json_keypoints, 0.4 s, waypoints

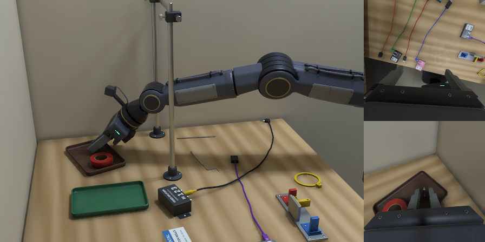R 794 -532 22, 67 -35 -66, -46 -89 0, 22. L 444 232 245, 0 0 -100, 0 -100 0, 110. Base. Camera 990 642 614, -33 -85 -41, -93 36 -1
{"right": {"points": [714.1, -490.9, 100.8, 804.0, -513.5, 21.7, 784.4, -551.3, 21.7]}, "left": {"points": [443.8, 231.9, 364.5, 443.6, 166.9, 244.5, 443.6, 296.9, 244.5]}, "base": [0.0, 0.0, 0.000]}

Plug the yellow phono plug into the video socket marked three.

{"right": {"points": [710.3, -488.6, 113.7, 800.0, -511.1, 34.4, 780.4, -548.8, 34.4]}, "left": {"points": [443.6, 232.4, 364.1, 443.5, 167.4, 244.1, 443.5, 297.4, 244.1]}, "base": [-0.1, 0.0, -0.001]}
